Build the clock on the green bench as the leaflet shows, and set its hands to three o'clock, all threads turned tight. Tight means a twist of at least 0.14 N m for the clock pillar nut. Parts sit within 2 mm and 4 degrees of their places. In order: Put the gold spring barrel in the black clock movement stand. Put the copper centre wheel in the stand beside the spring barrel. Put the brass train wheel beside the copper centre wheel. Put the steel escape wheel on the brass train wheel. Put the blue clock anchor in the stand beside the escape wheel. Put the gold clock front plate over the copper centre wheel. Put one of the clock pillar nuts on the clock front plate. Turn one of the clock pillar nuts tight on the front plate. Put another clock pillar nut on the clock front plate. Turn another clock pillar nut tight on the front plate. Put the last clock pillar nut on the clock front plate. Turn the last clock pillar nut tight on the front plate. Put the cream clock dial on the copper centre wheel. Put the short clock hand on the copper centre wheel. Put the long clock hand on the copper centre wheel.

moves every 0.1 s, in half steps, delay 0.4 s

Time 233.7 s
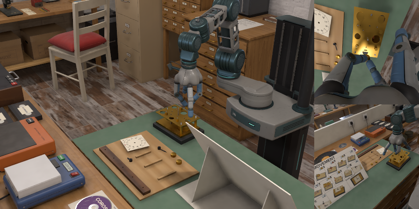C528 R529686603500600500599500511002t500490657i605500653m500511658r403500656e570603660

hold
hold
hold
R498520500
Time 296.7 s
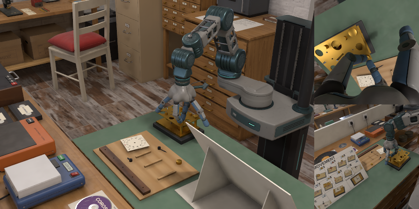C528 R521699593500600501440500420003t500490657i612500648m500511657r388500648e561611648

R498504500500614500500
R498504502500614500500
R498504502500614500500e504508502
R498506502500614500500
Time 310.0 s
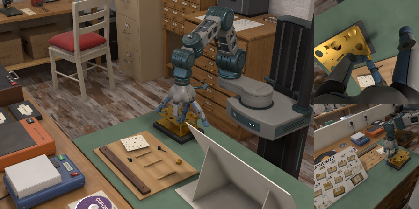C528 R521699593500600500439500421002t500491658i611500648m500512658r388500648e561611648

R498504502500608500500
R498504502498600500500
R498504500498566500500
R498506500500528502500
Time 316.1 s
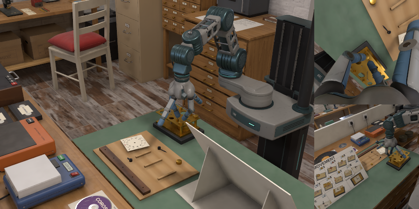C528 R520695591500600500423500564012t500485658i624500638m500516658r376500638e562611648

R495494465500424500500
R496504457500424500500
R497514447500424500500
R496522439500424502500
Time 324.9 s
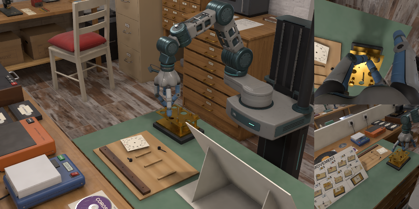C528 R507698626500600500600500507002t500491658i601500655m500512658r400500654e564609664

R500502500500608498500t500504498i503500498r497500498e502510500
R500502500500608500500m500495497
R502502500500608500500i502500499r498500499
R500502500500608498500i502500499
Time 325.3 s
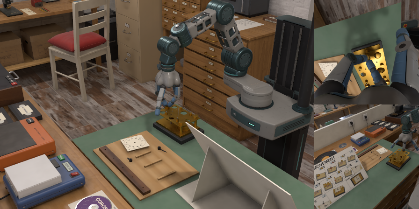C528 R507699626499600500587501450002t500490658i607500651m500511658r393500651e564608664

R500502500498606500500
R500502500498606500500
R500502498498608500500r499500499
R498502498500608500500e500506498
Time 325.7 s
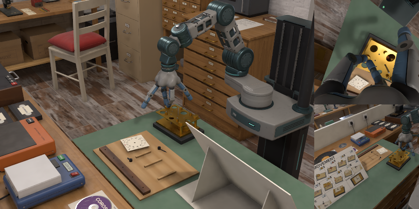C528 R507699626499600500526501403002t500491658i610500649m500511658r390500649e564610664

R498502498500608500500
R498502500498608500500
R498502500498608500500
R498502500500608500500
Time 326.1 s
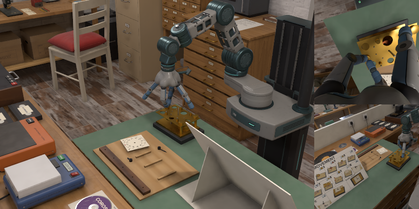C528 R507699626500600500450500413002t500491658i611500649m500512658r389500649e564609664

R498502500500608500500e502506500
R498502500500606502500
R498500502498606502500
R498502502498608500500
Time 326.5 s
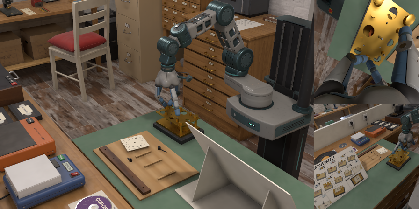C528 R507699626500600500403500474002t500491658i611500649m500512658r388500648e564610664

R498500502500608500500
R498500502500608500500e502506500
R498500502500608502500
R500502502500608502500
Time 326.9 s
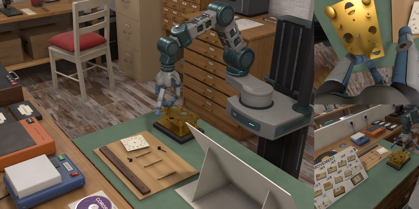C528 R507699626500600500413500549002t500491658i611500649m500512658r388500648e564610664

R500502502500608500500
R500502502500608500500
R500502502500608500500e502504500
R500502502500584500500
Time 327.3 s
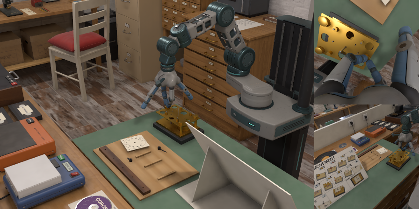C528 R507699626500600500473500596002t500490658i611500649m500511657r388500648e564611664

R500500502500544500500
hold
hold
hold
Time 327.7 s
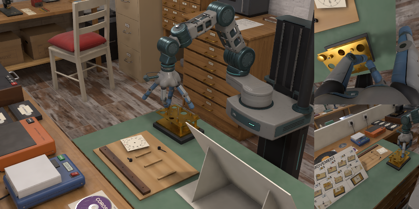C528 R507699626500600500549500587002t500490658i611500649m500511657r388500648e565611664

R500498502t500504498i502500499m500496498r499500499
R500496502500492500500t500500499i506500495m500499499r494500496
R500494502500454500500t500497499i510500492m500502500r490500492
R500496500500412500500t500496499i507500494m500503500r489500491
R500498498502390500500i506500495r493500494
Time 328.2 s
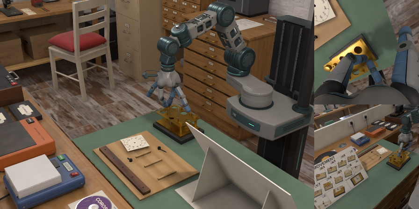C528 R507699626500600500565501576002t500490658i611500649m500511657r388500648e565611664

R500500498502388500500i505500496e498504496
R500500500500388500500
R502500502500388500500
R500500500500388500500
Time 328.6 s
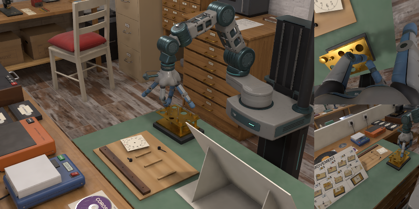C528 R507698626500600499538501592005t500488657i619500642m500512657r379500641e565610664

R500500498500388500500
R500500500500388500500e500502500
R500500500502388500500
R500500500502388500500
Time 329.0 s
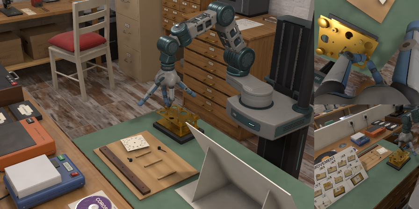C528 R507698626500600500458500591009t500486657i624500639m500514657r376500638e565610664

R498500498500388500500
R498500500500388500500
R500500500500388500500e502504500
R502500500502388500500
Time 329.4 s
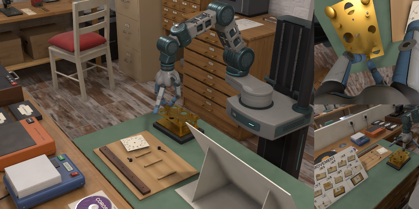C528 R507698626500600500405500532009t500486657i624500638m500514657r376500638e564610664

R502500500502388500500
R500500500500388500500
R498500500500388500500
R500500500500388500500
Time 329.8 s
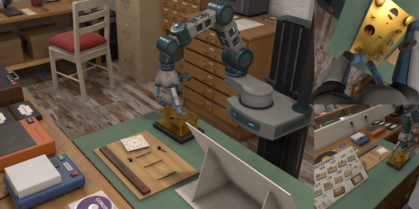C528 R507698626500600500412500452009t500486657i624500638m500514657r376500638e564610664

R500500498500388500500e502502500
R500500500502388502500
R500498500502388502500
R500500500500388500500
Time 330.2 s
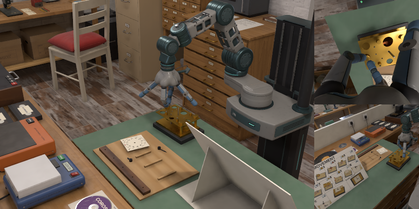C528 R507698626500600500475500403009t500486657i624500638m500514657r376500638e564609664

R500500500500388500500
R500500502500390500500e500506500
R500500498502388500500
R500500500502388500500
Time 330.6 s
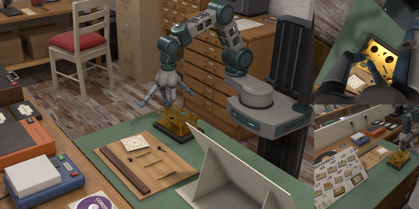C528 R507698626500600500553500415009t500486657i624500638m500514657r376500638e564609664

R500500500500396502500
R500504500500434500500
R502508500500476500500t500504500m500496500
R500506500500500500500
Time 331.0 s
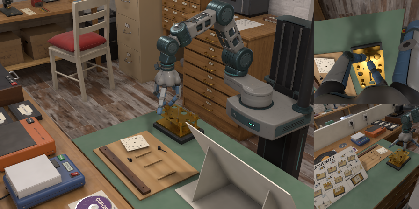C528 R507698626500600500598500481009t500486657i624500638m500514657r376500638e564609664

R500502500500514500500t500505500m500496500
R500502500500552500500t500505500m500495500
R500502500500590500500t500501499m500499499
R500504500500610500500t500502498i498500502m500495497r502500502e502504500
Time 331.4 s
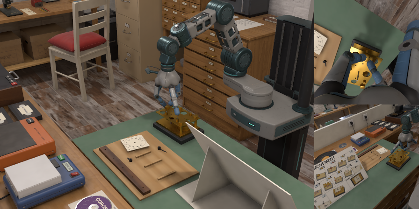C528 R507699626500600500595500531008t500486657i624500638m500513657r376500638e563609664

R500504500500614500500i496500503r504500503
R500502500500614500500i495500504r505500504
R498502500500612500500i495500504r505500504
R498502500500612500500i493500505r507500505e498506498
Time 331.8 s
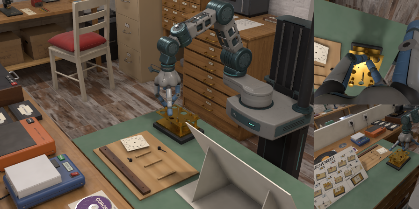C528 R507699626500600500600500497002t500490658i624500638m500511658r376500638e564608664

R498502500500612500500
R498502500498612500500i495500504r505500504
R498502500498612500500i497500503r503500503
R498502500500614500500
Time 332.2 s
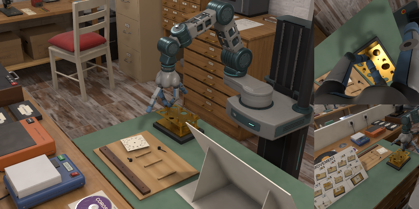C528 R507699626500600500566500425003t500489657i619500642m500511657r381500642e564609664

R500502500500614500500r502500501e500508498
R500502502500612500500i503500498r498500498
R500502502500612500500i505500496r498500498
R498502502500612500500i504500497r501500500
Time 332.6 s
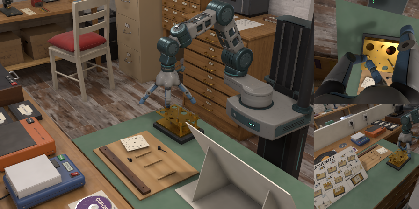C528 R507699626500600500491500400003t500489657i613500647m500511657r387500647e564609664

R500502502498612500500
R500502502498612500500e502508502
R500502502500612500500
R500502502500612500500
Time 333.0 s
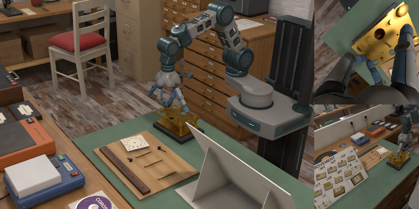C528 R507699626500600500421500438003t500489657i615500646m500511657r387500647e564610664

R500502500500612500500
R500502500498612500500
R500502500498612500500
R500502500500610500500e504506500
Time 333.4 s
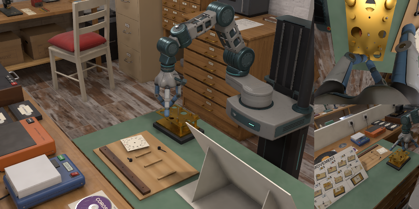C528 R507699626500600500401500515003t500489657i616500645m500511657r389500648e564611664

R500502500500610500500
R500504500500612500500
R500504500498612500500
R500504500500612500500
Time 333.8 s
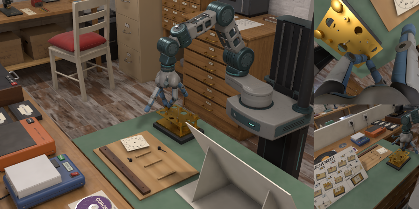C528 R507699626500600500443500582003t500489657i616500645m500511657r389500648e564610664

R500504500500604500500
R500504500500566500500e504506500
R500502500500526500500
hold
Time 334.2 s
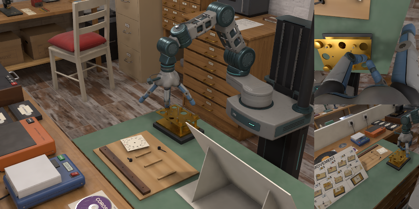C528 R507699626500600500520500598003t500489657i616500645m500511657r389500648e564611664

hold
R500498500
R500496500500490500500t500502499i502500498m500497498r496500498
R500494500500454500500t500499500i505500495m500501500r491500494
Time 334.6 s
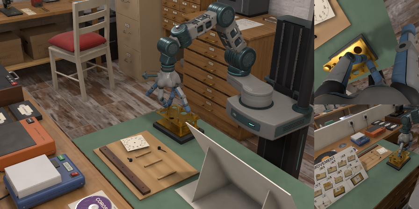C528 R507699626500600500565500576003t500489657i616500645m500511657r389500648e565611664

R500494500500412500500t500497500i507500494m500503500r488500491
R500498500500392500500i506500495
R500502500500388500500
R500500500500388500500e500502500
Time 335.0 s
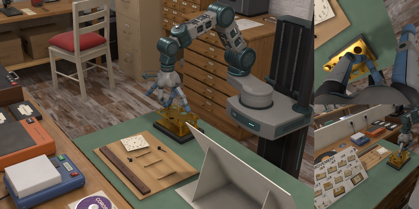C528 R507699626500600500564500577003t500489657i617500645m500511657r388500647e565611664

R500500500500388500500r499500499
R500500500500388500500
R500500500500388500500
R500500500500388500500
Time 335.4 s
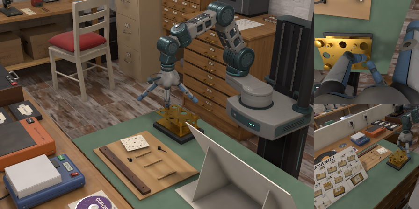C528 R507698626500600500498500600008t500486657i624500638m500513657r377500639e564610664

R500500500500388500500e502504500
R500500500502388500500
R500500500502388500500
R500500498500388500500
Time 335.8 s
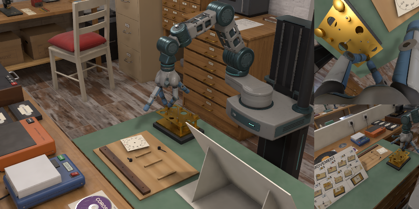C528 R507698626500600500426501567009t500486657i624500638m500514657r376500638e564610664

R500500500500388500500
R500500500500388500500
R500500500500388500500e500502500
R500500500500388500500
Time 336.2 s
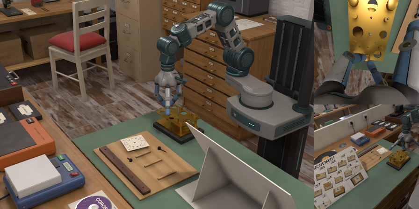C528 R507698626500600500400500492009t500486657i624500638m500514657r376500638e564610664

R500500500502388502500
R500500498502388502500
R500500498500388500500
R500500502500388500500e500506500
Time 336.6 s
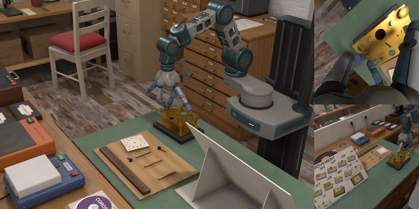C528 R507698626501600500438500421009t500486657i624500638m500514657r376500638e564609664

R500500500502388500500
R502500500502388500500
R500500500500388500500
R500500500500388500500
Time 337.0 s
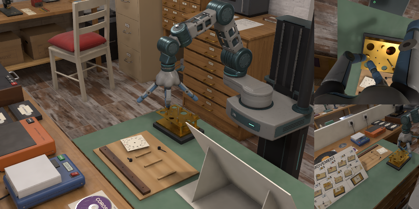C528 R507698626500600500515500401009t500486657i624500638m500514657r376500638e564609664

R500498500500388502500
R500500498500388502500
R500500500500396500500e500504500
R500504502500434500500
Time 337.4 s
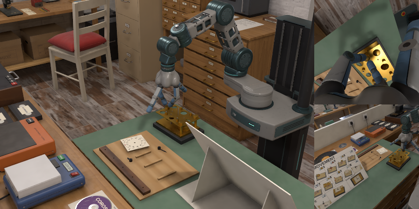C528 R507698626500600500583500444009t500486657i624500638m500514657r376500638e564609664

R500508502t500505500m500495500
R500506500500500500500
R500502500500516500500t500505500m500495500
R500504500500552500500t500501500m500499500
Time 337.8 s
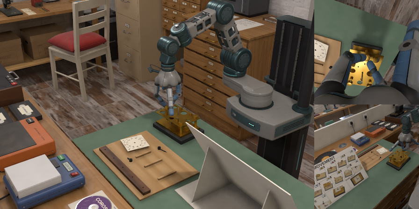C528 R507698626500600500598500520009t500486657i624500638m500514657r376500638e564609664

R500504500500590500500t500503498i499500501m500495497r501500501
R500506500500610500500i496500503r503500503
R500504500500614500500i495500504r505500504
R500504500500614498500i495500505r505500504e498508498
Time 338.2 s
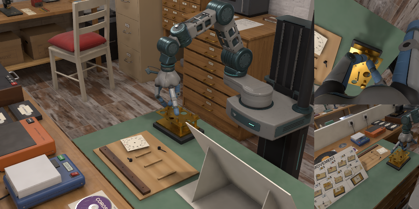C528 R507699626500600499596500527002t500489658i624500638m500511658r376500638e564609664

R500504500500614498500i493500505r504500503
R500504500500614500500i493500505r506500505
R500504500500614500500i496500503r506500505
R500504500500614500500i497500502
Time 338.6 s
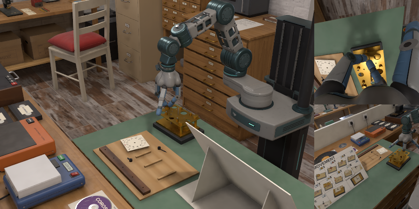C528 R507699626499600500591501458003t500489658i621500641m500511657r379500641e564608664

R498504500500614498500r500500499e496506498
R498504500500614498500
R500504502498612500500i499500501r499500499
R500504502500612500500r502500502
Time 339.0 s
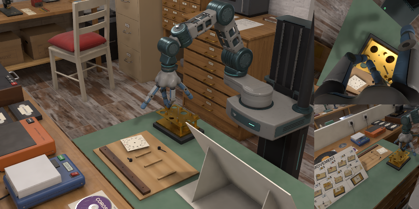C528 R507699626499600500531500405003t500489658i614500646m500511657r385500646e564609664

R500504502500614500500e502508500
R500504502500614500500
R500504502498614500500r499500499
R500504502498614500500
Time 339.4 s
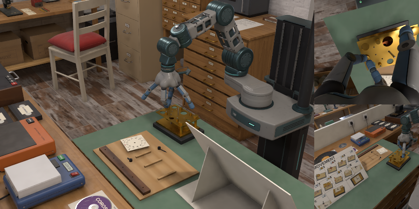C528 R507699626500600500453500412002t500489657i612500648m500511657r386500646e564609664

R500504502500614498500
R500504502500614498500r501500500
R500504502500614500500e504506500
R500504502500614500500
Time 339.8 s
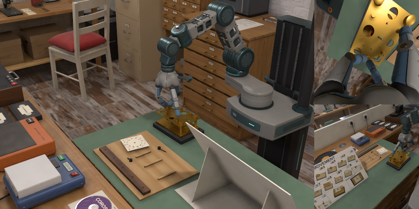C528 R507699626500600500404500473003t500490657i612500648m500511657r388500648e564610664

R502504502500614500500
R500504500500614500500
R500504500500614500500
R500504502500614500500e502506500
